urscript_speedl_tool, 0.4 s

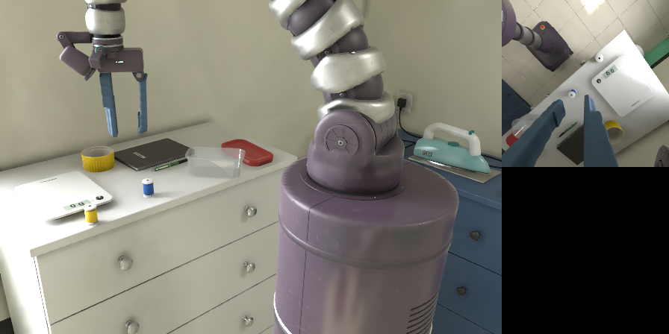R -301 351 1012, 1 100 -1, -98 1 -19, 46. Camera 1486, 1 40 92, 100 -2 0

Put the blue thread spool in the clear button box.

speedl(in_tool([-0.050, -0.059, 0.172, -0.02, 0.02, 0.60]), a=5)
rq_move(154)
